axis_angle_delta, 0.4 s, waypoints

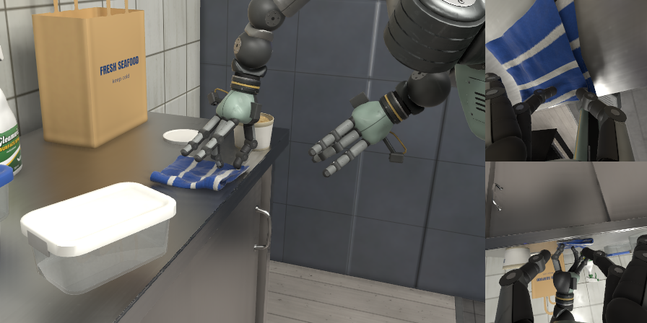R 330 261 71, 38 68 -63, -83 54 9, 50, tips 0 -34 145, 23 103 129, 0 33 147, -23 103 129. L 431 423 31, -11 22 -97, 37 -89 -25, 30, tips 0 25 145, 23 -100 131, 0 -23 147, -23 -101 131. Camera -587 735 423, 89 -30 -35, -31 -95 3

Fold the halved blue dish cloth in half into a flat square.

right position: 0.0 0.0 0.0; gripper: 5.0; thumb: 0.0 0.0 0.0; index: 0.0 0.0 0.0; middle: 0.0 0.0 0.0; ring: 0.0 -0.1 0.0
left position: 0.6 0.3 2.8; rotation: -0.32 0.18 -0.93 6.0; gripper: 5.6; thumb: 0.0 1.3 0.0; index: 0.0 -0.3 -0.3; middle: 0.0 -1.4 0.0; ring: 0.0 -0.2 -0.2
